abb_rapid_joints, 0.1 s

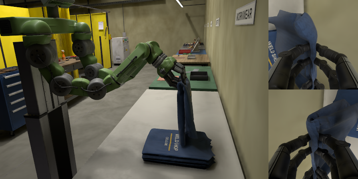R joints -22 27 39 66 138 102 -16, 728 14 1182, 74 11 -67, -67 0 -74, 3, tips 18 -9 147, 18 11 147, -18 8 147, -18 -8 147. L joints -4 22 37 78 148 108 -31, 728 138 1179, 74 -10 -67, 67 1 74, 2, tips 19 8 147, 18 -10 147, -18 -10 147, -18 6 147. Torso joints 774. Base. Camera 780 -1009 1448, -28 92 -28, 96 27 -5
T_ROB_R: MoveAbsJ [-21.9,26.6,39.1,66.3,138.3,101.9,-16.0], vmax, fine, tool0;
T_ROB_R: g_MoveTo 3.4;
T_ROB_R: Set_thumb [18.2,-8.5,146.6];
T_ROB_R: Set_index [18.4,10.8,146.7];
T_ROB_R: Set_middle [-18.4,7.6,147.0];
T_ROB_R: Set_ring [-18.4,-8.3,147.2];
T_ROB_L: MoveAbsJ [-4.4,21.9,37.4,77.9,147.9,107.9,-31.1], vmax, fine, tool0;
T_ROB_L: g_MoveTo 2.0;
T_ROB_L: Set_thumb [18.7,7.8,147.0];
T_ROB_L: Set_index [18.4,-10.2,146.7];
T_ROB_L: Set_middle [-18.4,-10.3,147.2];
T_ROB_L: Set_ring [-18.4,6.1,147.4];
Set_torso [774.3];
Set_base [0.0,0.0,0.0];

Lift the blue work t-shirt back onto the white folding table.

T_ROB_R: MoveAbsJ [-22.4,28.9,38.5,64.6,138.0,101.6,-15.5], vmax, fine, tool0;
T_ROB_R: g_MoveTo 0.0;
T_ROB_R: Set_thumb [18.4,17.0,131.8];
T_ROB_R: Set_index [18.4,-25.2,124.6];
T_ROB_R: Set_middle [-18.4,-28.4,123.1];
T_ROB_R: Set_ring [-18.4,27.4,123.5];
T_ROB_L: MoveAbsJ [-3.2,23.7,37.3,76.4,148.9,108.4,-32.4], vmax, fine, tool0;
T_ROB_L: g_MoveTo 0.0;
T_ROB_L: Set_thumb [18.3,-18.2,130.9];
T_ROB_L: Set_index [18.4,26.2,123.0];
T_ROB_L: Set_middle [-18.4,26.3,123.5];
T_ROB_L: Set_ring [-18.4,-30.3,121.7];
Set_base [0.0,0.2,0.0];
